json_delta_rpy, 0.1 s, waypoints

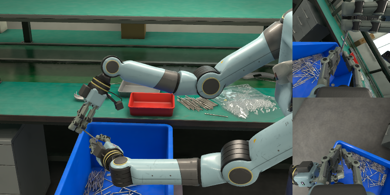R 739 -47 207, 49 37 -79, 46 -88 -13, 0. L 674 -70 150, 46 -88 -12, -49 -37 79, 6. Camera 457 991 822, 5 -90 -43, -100 -5 0

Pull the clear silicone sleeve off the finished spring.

{"right": {"position": {"x": 0.5, "y": 0.1, "z": 0.6}, "rotation": {"roll": -0.5, "pitch": -0.2, "yaw": 0.2}, "grip": 0.12}, "left": {"position": {"x": -0.2, "y": 1.3, "z": -1.1}, "rotation": {"roll": 0.2, "pitch": 0.1, "yaw": 0.2}, "grip": 0.00}}
